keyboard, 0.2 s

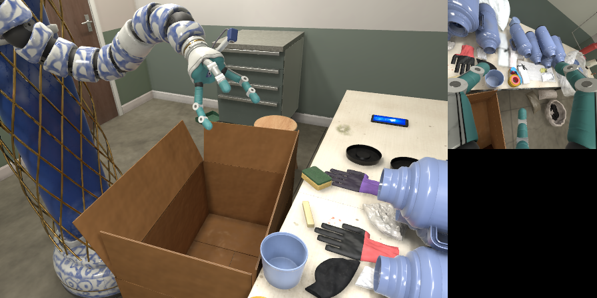R -2 239 571, 44 53 -72, -82 -9 -56, 121, tips 0 -68 146, 59 34 147, -59 34 147. Camera 680, -3 52 85, 100 6 0

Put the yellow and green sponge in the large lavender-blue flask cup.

> d34 r7 w31 k1 q5 j2
